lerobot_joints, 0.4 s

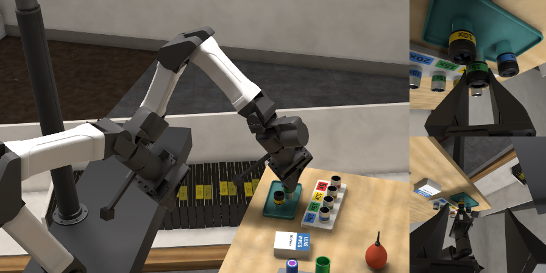R joints 53 -22 124 42 86 2, 215 -68 209, 29 51 -81, -81 58 8, 75. L joints 17 27 105 26 116 46, 476 218 61, 45 31 -84, -55 83 2, 27. Camera 620 -1213 1153, -21 81 -54, 98 21 -5
{"right_j1.pos": 53.2, "right_j2.pos": -22.3, "right_j3.pos": 124.2, "right_j4.pos": 42.3, "right_j5.pos": 85.6, "right_j6.pos": 1.8, "right_grip.pos": 100, "left_j1.pos": 17.3, "left_j2.pos": 26.8, "left_j3.pos": 105.2, "left_j4.pos": 26.2, "left_j5.pos": 115.6, "left_j6.pos": 45.7, "left_grip.pos": 36}

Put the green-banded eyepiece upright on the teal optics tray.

{"right_j1.pos": 53.2, "right_j2.pos": -22.3, "right_j3.pos": 124.2, "right_j4.pos": 42.3, "right_j5.pos": 85.6, "right_j6.pos": 1.8, "right_grip.pos": 100, "left_j1.pos": 17.3, "left_j2.pos": 28.7, "left_j3.pos": 106.8, "left_j4.pos": 22.8, "left_j5.pos": 116.0, "left_j6.pos": 46.7, "left_grip.pos": 22}
